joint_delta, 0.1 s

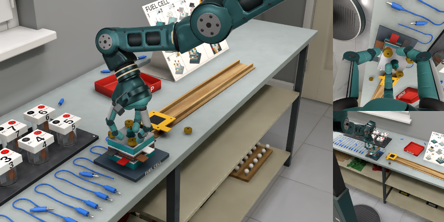R joints -16 46 33 16 -113 27, 522 155 117, 5 -1 -100, 99 -15 5, 40, tips 0 -28 152, 25 14 152, -25 14 152. Torso joints 810. Base. Camera -171 933 744, 53 -70 -48, -80 -60 0

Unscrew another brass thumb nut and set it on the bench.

R500499477497533490489t500508500i494496500m507496500 B500500500
